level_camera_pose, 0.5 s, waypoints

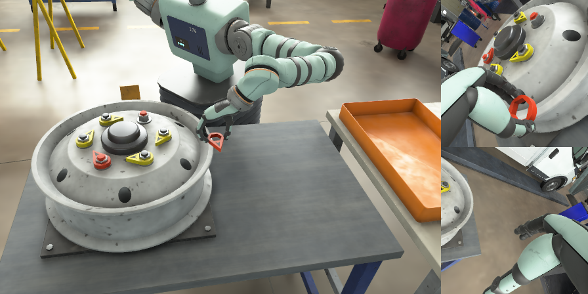R -383 314 1089, 0 100 0, -64 0 -77, 81, tips 13 -10 103, 18 89 104, 3 90 105. L 9 559 726, 1 100 -1, 100 -1 7, 35, tips 13 -14 105, 18 -61 105, 3 -62 105. Base. Camera 783, 3 63 77, 100 -4 0
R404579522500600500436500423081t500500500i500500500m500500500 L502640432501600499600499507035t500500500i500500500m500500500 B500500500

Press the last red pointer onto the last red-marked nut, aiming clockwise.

L463632456500600500592500540020t501490498i500507499m501503499
